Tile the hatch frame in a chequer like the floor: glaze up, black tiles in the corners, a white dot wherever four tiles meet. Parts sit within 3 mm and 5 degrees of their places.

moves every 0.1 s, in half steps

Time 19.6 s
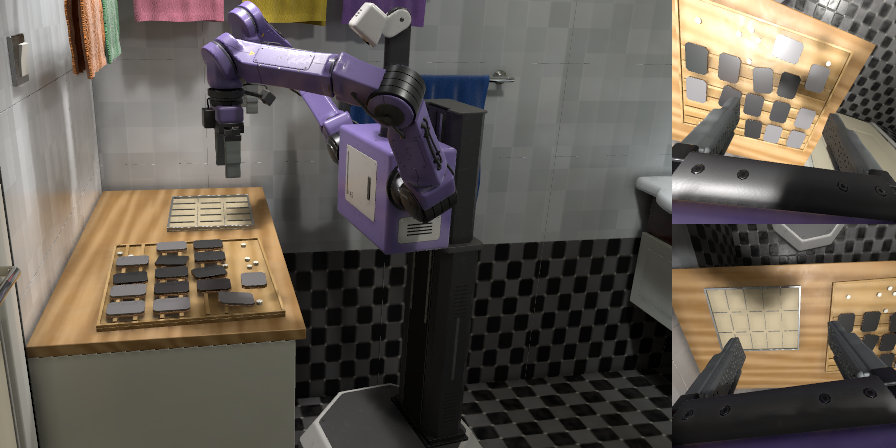C519 R444572677500600500534500406094e473553747 L448585573500600500533500406094e528543551

hold
R500494500 L500494500
R500480500e500480500 L500480500e500482500
R500462500e500462500 L500462500e500462500
R500446500e500446500 L500446500e500446500
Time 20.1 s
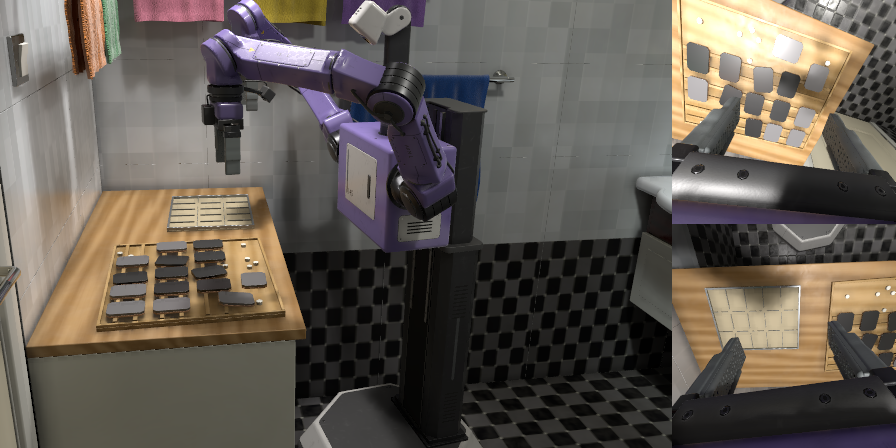C519 R444569677500600500534500406094e473551747 L448582573500600500533500406094e528541551

R502442500e500442500 L502442500e500442500
R500446500e498446502 L502446500e500444498
R500460500e498460502 L500460500e500458498
hold
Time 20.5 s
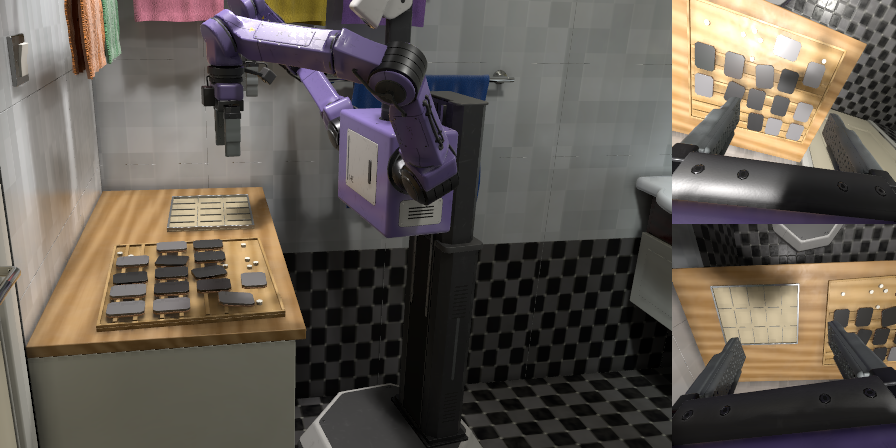C519 R444561677500600500534500406094e473542747 L448574573500600500533500406094e528532551

R500492500
L500498500
hold
hold
B500500501
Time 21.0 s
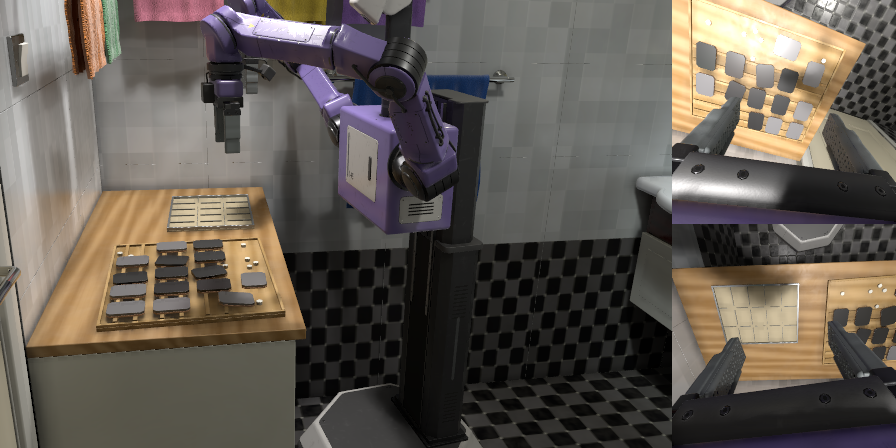C519 R444560677500600500534500406094e473541747 L448573573500600500533500406094e528531551

B500500505
B500500511
B500500518
B500500523
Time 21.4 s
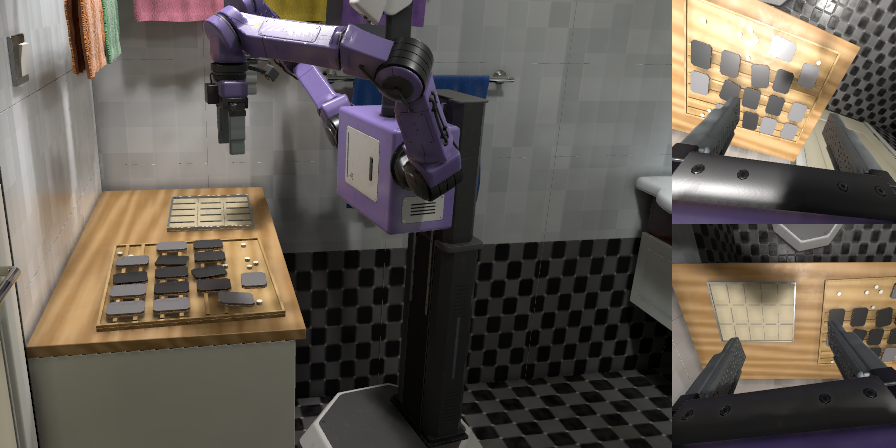C519 R444560674500600500537500407094e470541745 L451573569500600500537500407094e531531550

B500500529
B500500534
R500500498 L502500498 B500500539
L502500498 B500500544
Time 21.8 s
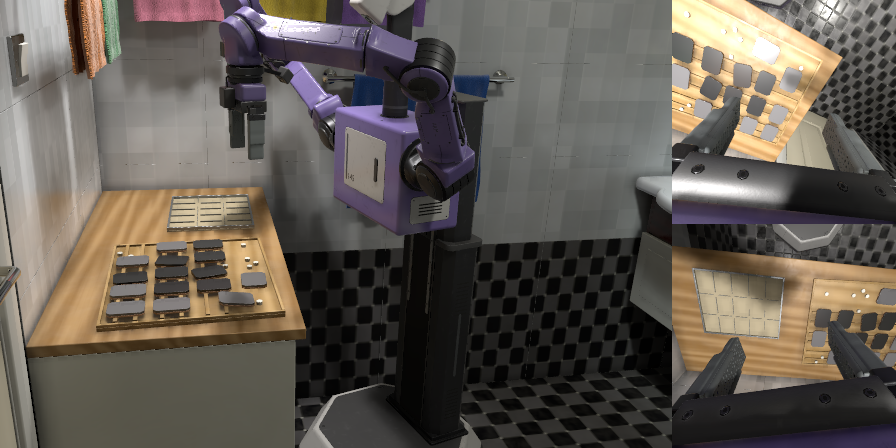C519 R442560662500600500547500412094e462541737 L460573559500600500546500411094e541531549

B500500549
B500500554
B500500558
B500500563
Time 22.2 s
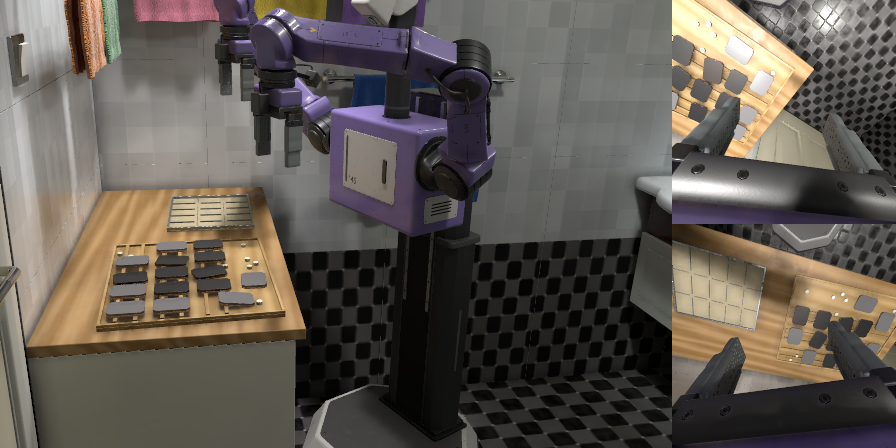C519 R442560645500600500561500420094e450541722 L477573546500600500560500420094e558531549

B500500567
B500500570
B500500573
L502500500 B500500577
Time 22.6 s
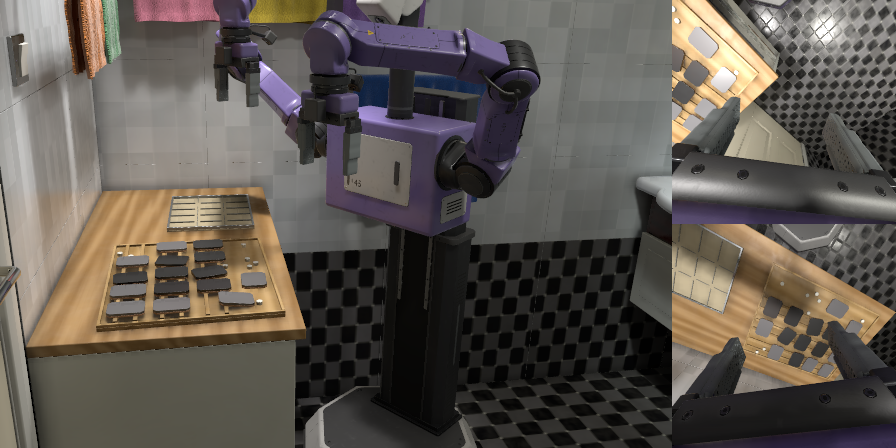C519 R446560622500600500576500435094e438541701 L502573533500600500576500435094e579531554

B500500580
B500500582
B500500583
R502498500 L502498500 B500500585
